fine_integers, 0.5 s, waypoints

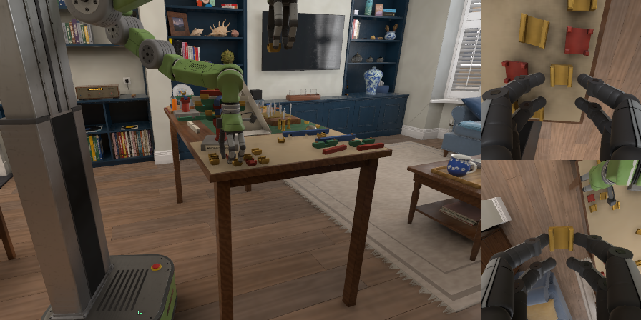R 640 -199 1200, 0 1 -100, -6 100 1, 27, tips 18 -20 147, 18 22 147, -18 15 146, -18 -15 146. L 508 -67 854, 0 0 -100, 35 -94 0, 41, tips 18 28 147, 18 -28 147, -18 -28 147, -18 28 147. Base. Camera 507 -979 1158, 3 94 -33, 100 -4 -1
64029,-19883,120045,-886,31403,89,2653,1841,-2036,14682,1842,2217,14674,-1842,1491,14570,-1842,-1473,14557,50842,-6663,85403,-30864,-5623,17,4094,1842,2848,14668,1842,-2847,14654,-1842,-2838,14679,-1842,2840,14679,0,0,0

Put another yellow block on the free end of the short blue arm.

64031,-19892,120050,-886,31404,94,1162,1842,-1834,14583,1842,1928,14583,-1842,1682,14569,-1842,-1628,14549,50776,-6646,84023,-30878,-5628,5,4074,1842,2892,14664,1842,-2830,14654,-1842,-2821,14680,-1842,2820,14680,12,12,-1
